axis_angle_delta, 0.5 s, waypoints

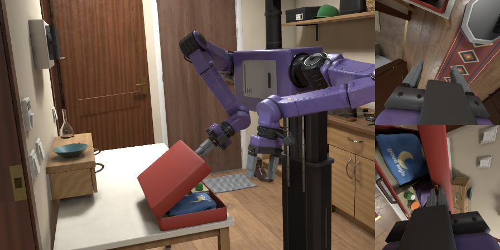R 373 -70 207, 80 -21 -57, 55 -15 82, 8. L 353 265 202, 21 -5 -98, -97 8 -21, 70. Base. Camera 1125 1206 619, -47 -86 -20, -87 49 -7

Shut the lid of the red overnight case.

right position: -0.2 0.1 -0.2; rotation: -0.44 -0.90 0.00 0.4; gripper: 0.5
left position: 0.0 0.0 0.0
base: 0.0 0.0 0.0
